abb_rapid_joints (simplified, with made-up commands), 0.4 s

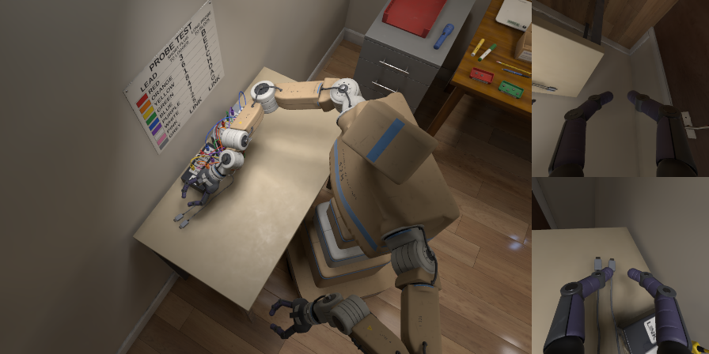R joints 70 32 -77 87 -30 -42 170, 630 -166 92, 79 21 -57, 39 -90 21, 21, tips 0 -19 146, 0 18 147. L joints 130 67 -125 140 -56 -28 55, 427 319 166, 67 -12 -73, 17 98 -1, 20, tips 0 18 146, 0 -18 147. Torso joints 451. Base. Camera 454 423 1389, -9 -42 -90, -97 23 -2
T_ROB_R: MoveAbsJ [69.8,32.3,-76.8,87.4,-30.3,-41.6,170.4], v10, fine, tool0;
T_ROB_R: g_MoveTo 20.6;
T_ROB_R: Set_thumb [0.0,-18.7,146.3];
T_ROB_R: Set_index [0.0,18.5,147.0];
T_ROB_L: MoveAbsJ [129.7,67.2,-125.0,139.7,-56.1,-27.6,55.1], v10, fine, tool0;
T_ROB_L: g_MoveTo 20.0;
T_ROB_L: Set_thumb [0.0,18.3,145.7];
T_ROB_L: Set_index [0.0,-18.3,146.9];
Set_torso [450.6];
Set_base [0.0,0.0,0.0];

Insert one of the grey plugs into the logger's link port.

T_ROB_R: MoveAbsJ [60.9,22.5,-64.1,76.2,-27.6,-46.3,171.7], v150, fine, tool0;
T_ROB_R: g_MoveTo 20.7;
T_ROB_R: Set_index [0.0,19.0,147.0];
T_ROB_L: MoveAbsJ [129.5,67.2,-125.1,139.7,-55.9,-27.8,55.0], v10, fine, tool0;
T_ROB_L: g_MoveTo 19.5;
T_ROB_L: Set_thumb [0.0,17.8,145.7];
T_ROB_L: Set_index [0.0,-18.2,146.9];
Set_torso [451.5];
Set_base [0.0,-0.2,0.0];
